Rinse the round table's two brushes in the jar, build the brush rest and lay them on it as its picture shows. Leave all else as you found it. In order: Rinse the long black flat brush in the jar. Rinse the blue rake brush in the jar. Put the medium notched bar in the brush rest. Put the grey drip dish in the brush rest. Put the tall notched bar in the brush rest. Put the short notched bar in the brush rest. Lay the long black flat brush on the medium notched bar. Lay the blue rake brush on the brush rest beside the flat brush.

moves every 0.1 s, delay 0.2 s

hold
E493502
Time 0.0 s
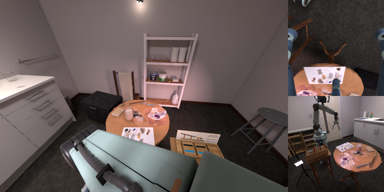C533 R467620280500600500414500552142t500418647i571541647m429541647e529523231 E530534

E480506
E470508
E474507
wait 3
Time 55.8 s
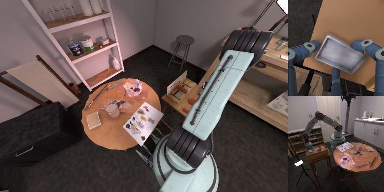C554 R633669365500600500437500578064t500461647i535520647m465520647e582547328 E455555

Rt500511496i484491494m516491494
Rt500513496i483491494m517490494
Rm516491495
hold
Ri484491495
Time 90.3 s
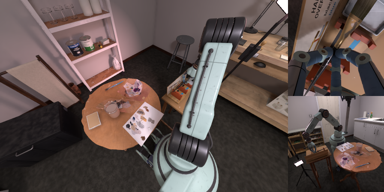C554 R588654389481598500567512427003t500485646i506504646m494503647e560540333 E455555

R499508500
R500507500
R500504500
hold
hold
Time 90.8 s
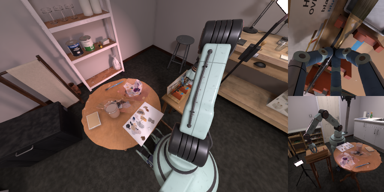C554 R587658388480598499567512427003t500485646i506503646m494503647e561542334 E455555

R500501500t500504498i495498497m505497496
R501500500t500500499i502501499m499501499
Rt500497500i509505500m491505500
Rt500495501i511506501m489506501
Rm490505501
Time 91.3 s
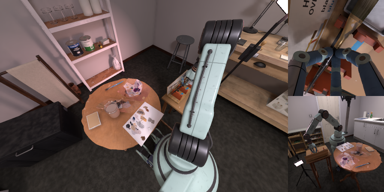C554 R587658388480598499567512427004t500485646i506504646m494504646e561542334 E455555

hold
hold
Rm499501500
R500495500
R500478500
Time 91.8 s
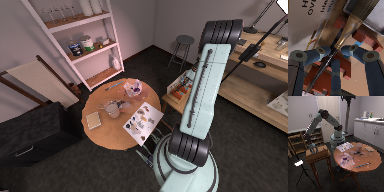C554 R587658388480598499567512427023t500480647i517510647m483509647e561542334 E455555

R498463500500499500500t500496500i504502500m497502500
R489460500500494500500
R477466500499488499500i503502500
R461480501500478498500
R448493502500470498500
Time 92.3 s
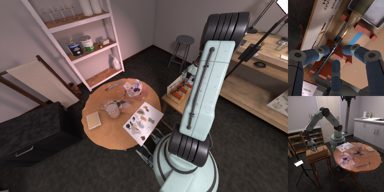C554 R585645388481598498570513429029t500477647i520511647m481511647e557536329 E455555

R442498502500467498500
R441499502501466499500
R441500501501466499500
R440500501501466499500
R440500501502466500500
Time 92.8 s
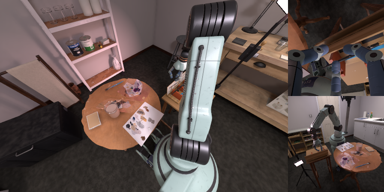C554 R558640388488599490597509476032t500476647i521512647m480512647e541531326 E455555

R441500502502467500500
R440500501502466500500
R440500501502466500500
R441500501502467500500
R441500501502467501500
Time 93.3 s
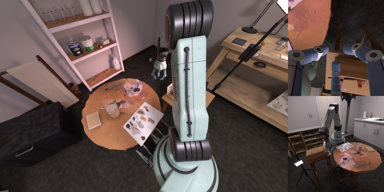C554 R525640389498599489591507541032t500476647i521512647m480512647e526530324 E455555

R441500500502466501500
R442500500502467501500
R440500500502466502500
R441500501502466502500
R441500501502466502500
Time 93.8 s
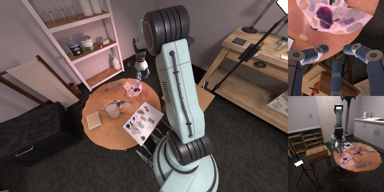C554 R492639390504600493548504588032t500476647i521512647m480512647e512533323 E455555

R441500501501466502500
R442500500501467502500
R441500500501467503500
R442501500501467503500
R446505501501469503500
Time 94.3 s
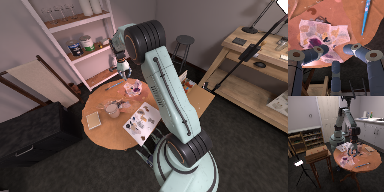C554 R460639391503600499484502599032t500476647i521512647m480512647e498542324 E455555

R462518501500478502500
R480528500500488501500
R493520500
R499506500500499501500
hold
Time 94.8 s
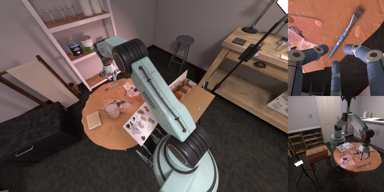C554 R436646391501600500441500581032t500476647i521512647m480512647e487555327 E455555

hold
R496519506500501500500
R492537511500502500500
R493536509
R497525504
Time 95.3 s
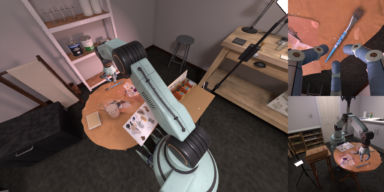C554 R435651393500600500440500580032t500476647i521512647m480512647e485559329 E455555

R500518500
R501515499
R500509499
hold
Rt500505500i496498500m505497500
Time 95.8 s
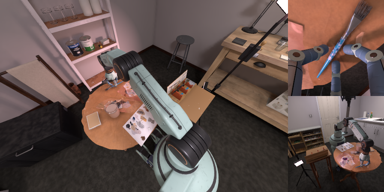C554 R433665395500600500441500581032t500476647i521512647m480512647e483569332 E455555

R500502500500501500500
Rt500505500i496497500
Rt500505500i495497500m505497500
Rt500505500m505497500
Rt500505500i495497500m505497500
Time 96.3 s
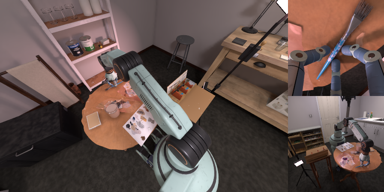C554 R433665395500600500442500581023t500480647i517510647m483509647e483569332 E455555

Rt500505500i495497500m505497500
Rt500505500i495497500m505497500
Rt500501500i495497500m505497500
Ri495497499m506497499
Rt500500499i494496499m506496499
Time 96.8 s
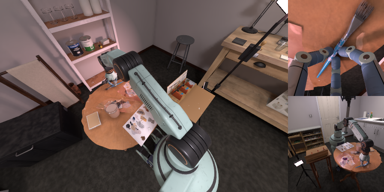C554 R433665395500600500442500582010t500486647i511507647m489506647e483569332 E455555

Ri494496499
Rt500504498i497498498m503498498
Rt500508497i494496495m507496495
R501503499i494496495
hold
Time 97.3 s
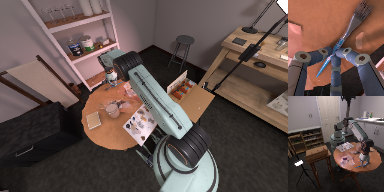C554 R433665395500600500442499582005t500485647i507504647m493504648e483569332 E455555

Rm507495496
hold
hold
R500488500
R500474500
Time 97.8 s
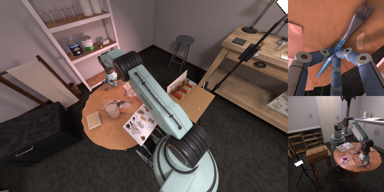C554 R433665395500600500442500582003t500487647i507505646m494504646e483569332 E455555

R500467500
R501468500
R503468500
R506469499500501500500
R516472499500508500500
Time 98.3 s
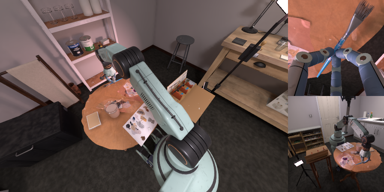C554 R433653395500600500442500581002t500487647i507504646m495504646e485562330 E455555

R528477498500516499500
R543486497500524499500
R554494497500530499500
R560498496500532499500
R561500496500532498500
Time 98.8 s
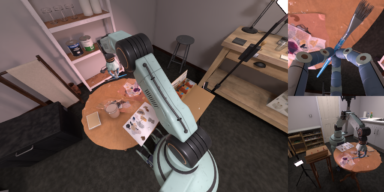C554 R446640393500600501462499592002t500487647i507504646m495504646e493548326 E455555

R560500496500532498500
R560500496500532499500
R560500496499532499500
R560500496499532498500
R560500496499532498500
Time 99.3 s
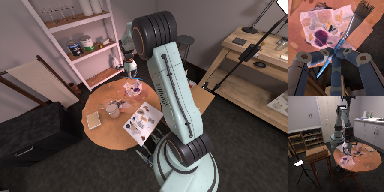C554 R479639391502600500522499597002t500487647i507504646m495504646e507534322 E455555

R560500496499532499500
R561500496499532499500
R561500496499532498500
R560499496499531498500
R560500496499532499500
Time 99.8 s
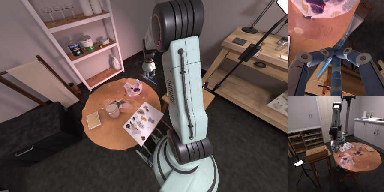C554 R512639388502600496575501566002t500487647i507504646m495504646e520528320 E455555

R560500496499532499500
R560501496498531499500
R561500496498532499500
R560500496499532499500
R561500495499532499500
